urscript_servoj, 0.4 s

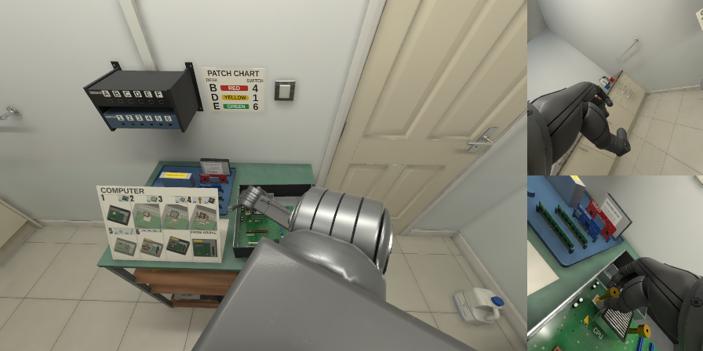R joints -14 25 12 99 0 -61 48, 398 -460 81, 2 -1 -100, 67 -74 2, 15, tips 11 24 105, 20 53 105, 6 52 106, -8 33 49, -18 34 44. L joints 13 53 -8 126 29 -64 26, 531 301 377, 41 8 -91, -90 15 -40, 28, tips 13 -11 91, 13 -67 92, 5 -36 62, -8 -34 55, -18 -33 50. Torso joints 921. Base. Head -60 46. Camera 93 -69 772, 35 -61 -72, -87 -50 0
servoj([-0.2442, 0.4444, 0.2079, 1.7215, 0.0046, -1.0640, 0.8411]) # right
rq_move(207) # right
set_thumb([0.011, 0.024, 0.105]) # right
set_index([0.020, 0.053, 0.105]) # right
set_middle([0.006, 0.052, 0.106]) # right
set_ring([-0.008, 0.033, 0.049]) # right
set_little([-0.018, 0.034, 0.044]) # right
servoj([0.2285, 0.9318, -0.1403, 2.2060, 0.5123, -1.1256, 0.4623]) # left
rq_move(167) # left
set_thumb([0.013, -0.011, 0.091]) # left
set_index([0.013, -0.067, 0.092]) # left
set_middle([0.005, -0.036, 0.062]) # left
set_ring([-0.008, -0.034, 0.055]) # left
set_little([-0.018, -0.033, 0.050]) # left
set_torso([0.921])
set_base([0.000, 0.000, 0.0000])
set_head([-1.0508, 0.7986])

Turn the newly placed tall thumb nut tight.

servoj([-0.3606, 0.9672, -0.0626, 1.5866, 0.8895, -0.5081, 0.1151]) # right
rq_move(186) # right
set_thumb([0.011, 0.022, 0.105]) # right
set_index([0.020, 0.055, 0.105]) # right
set_middle([0.006, 0.055, 0.105]) # right
set_ring([-0.008, 0.033, 0.051]) # right
servoj([0.2310, 0.9308, -0.1423, 2.2023, 0.5127, -1.1247, 0.4607]) # left
rq_move(165) # left
set_head([-1.0489, 0.7990])
